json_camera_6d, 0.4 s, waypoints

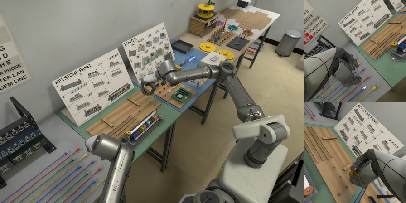R -28 -55 1286, -5 70 71, -96 -22 15, 16, tips 16 32 134, 27 65 135, 7 63 135, -11 46 61. L -229 231 911, -4 71 71, 67 55 -50, 29, tips 15 -28 134, 26 -73 135, 7 -73 135, -11 -43 71. Base. Camera 995, 5 -71 -71
{"right": {"position": [-0.028, -0.055, 1.286], "rotation": [-0.260, 0.676, -0.689, -0.964, -0.217, 0.152], "gripper": 0.016, "thumb": [0.016, 0.032, 0.134], "index": [0.027, 0.065, 0.135], "middle": [0.007, 0.063, 0.135], "ring": [-0.011, 0.046, 0.061]}, "left": {"position": [-0.229, 0.231, 0.911], "rotation": [0.741, -0.450, 0.498, 0.670, 0.545, -0.504], "gripper": 0.029, "thumb": [0.015, -0.028, 0.134], "index": [0.026, -0.073, 0.135], "middle": [0.007, -0.073, 0.135], "ring": [-0.011, -0.043, 0.071]}, "base": [0.000, 0.000, 0.000]}

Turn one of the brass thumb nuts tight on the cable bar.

{"right": {"position": [0.004, -0.014, 1.247], "rotation": [0.117, 0.707, -0.697, -0.992, 0.051, -0.115], "gripper": 0.001, "thumb": [0.018, 0.052, 0.128], "index": [0.024, 0.055, 0.132], "middle": [0.006, 0.055, 0.131], "ring": [-0.011, 0.045, 0.061]}, "left": {"position": [-0.161, 0.168, 1.013], "rotation": [0.675, -0.498, 0.545, 0.737, 0.501, -0.455], "gripper": 0.029, "thumb": [0.014, -0.028, 0.134], "index": [0.026, -0.074, 0.135], "middle": [0.007, -0.073, 0.135], "ring": [-0.011, -0.043, 0.071]}, "base": [0.000, 0.000, 0.000]}
